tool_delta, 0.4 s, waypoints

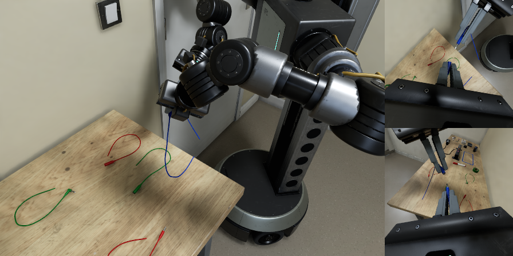R -32 477 645, -47 45 -76, -86 -43 27, 5. L -43 462 560, -34 77 54, 92 40 1, 8. Camera 698, 1 68 73, 100 -2 0

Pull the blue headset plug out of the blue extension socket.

R500500500500500500495 L481505484522489454492
